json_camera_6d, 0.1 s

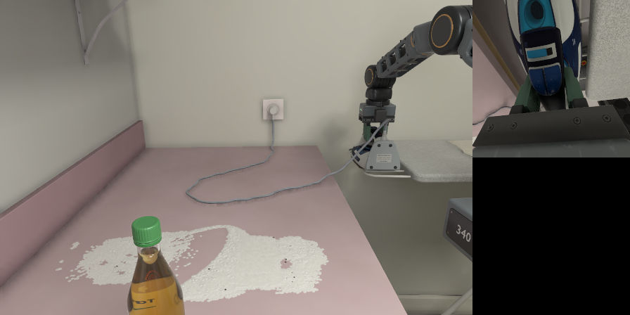R 442 -68 1124, 3 95 32, 100 -1 -9, 37. Camera 405, -3 -95 -32
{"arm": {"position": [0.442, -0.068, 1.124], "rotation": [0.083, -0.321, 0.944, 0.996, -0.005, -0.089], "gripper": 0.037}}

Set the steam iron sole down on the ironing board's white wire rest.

{"arm": {"position": [0.441, -0.065, 1.124], "rotation": [0.083, -0.320, 0.944, 0.996, -0.005, -0.090], "gripper": 0.055}}
